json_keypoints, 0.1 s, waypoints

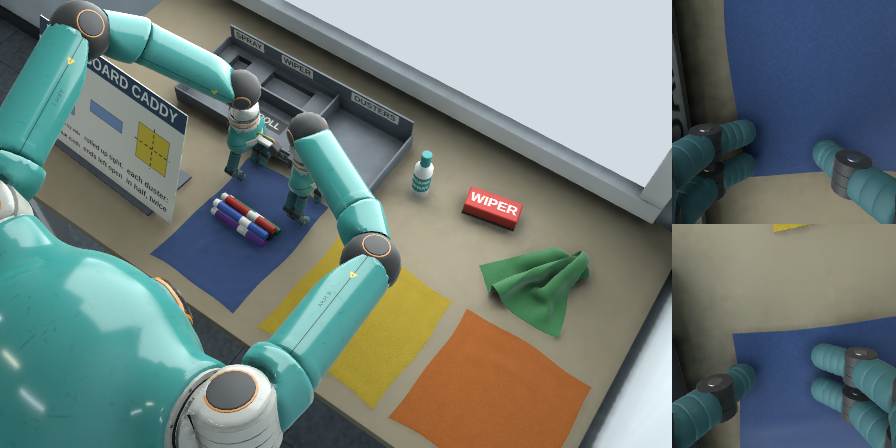R 553 28 17, 0 -1 -100, -100 -1 0, 34, tips 0 -26 145, 12 25 147, -12 24 147. L 554 188 19, 0 0 -100, -100 0 0, 35, tips 0 27 145, 12 -25 146, -12 -25 146. Base. Camera -84 -482 1264, 43 30 -85, 61 -79 3
{"right": {"points": [553.7, 29.8, 137.4, 580.3, 28.6, 17.3, 526.5, 28.2, 17.5], "thumb": [0.0, -26.3, 145.4], "index": [11.5, 24.7, 146.6], "middle": [-11.5, 24.4, 146.6]}, "left": {"points": [554.2, 187.1, 139.1, 526.3, 187.6, 19.3, 580.9, 187.6, 19.0], "thumb": [0.0, 26.6, 145.3], "index": [11.5, -25.3, 146.2], "middle": [-11.5, -25.0, 146.4]}, "base": [0.0, 0.0, 0.000]}

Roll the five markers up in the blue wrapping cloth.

{"right": {"points": [554.0, 29.7, 135.2, 580.6, 28.4, 15.1, 526.5, 28.0, 15.3], "thumb": [0.0, -25.4, 145.0], "index": [11.5, 25.1, 146.7], "middle": [-11.5, 24.7, 146.7]}, "left": {"points": [553.8, 187.4, 135.1, 526.3, 187.5, 15.2, 580.9, 187.8, 15.1], "index": [11.5, -25.4, 146.2], "middle": [-11.5, -24.9, 146.2]}, "base": [0.6, -0.3, 0.000]}
